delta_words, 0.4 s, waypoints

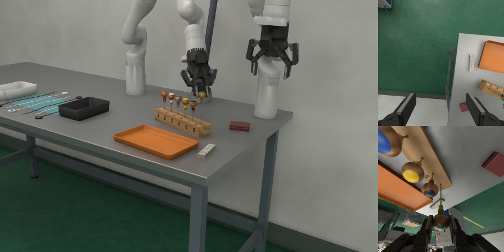R 56 348 1382, 14 82 -55, 97 -1 23, 30. L 245 230 1153, 0 100 0, -90 0 44, 85. Camera 512, 1 33 94, 100 -4 0

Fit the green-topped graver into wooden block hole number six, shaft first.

R down 11 tipaway 0 close 29
